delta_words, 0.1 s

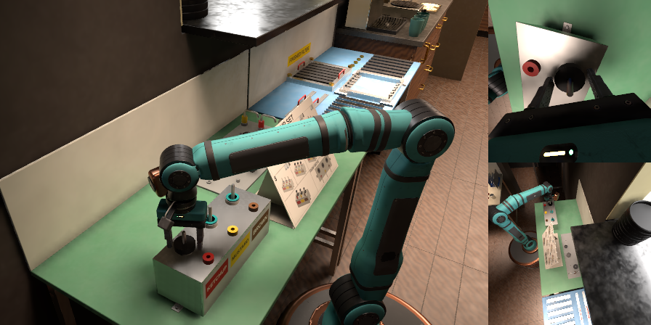R -127 718 736, 0 100 0, -100 0 6, 64. Base. Camera 1666, 2 54 84, 100 -3 0

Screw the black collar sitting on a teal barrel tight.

R up 1 ccw 37 B500500500
